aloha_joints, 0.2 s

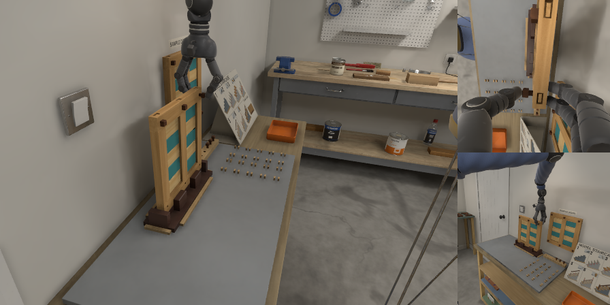R joints 111 35 -121 92 -70 15 146, 847 -259 351, 2 0 -100, 100 0 2, 44, tips 0 -34 176, 15 33 178, -15 32 178. Torso joints 881. Base. Camera 492 643 637, 23 -85 -46, -96 -28 4
[1.931, 0.609, -2.111, 1.613, -1.220, 0.258, 2.549, 0.29, 0.000, -0.034, 0.176, 0.015, 0.033, 0.178, -0.015, 0.032, 0.178, 0.881, 0.000, 0.000, 0.000]

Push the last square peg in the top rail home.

[1.930, 0.608, -2.112, 1.607, -1.221, 0.259, 2.545, 0.19, 0.000, -0.027, 0.176, 0.015, 0.026, 0.178, -0.015, 0.025, 0.178, 0.881, 0.000, 0.000, 0.000]
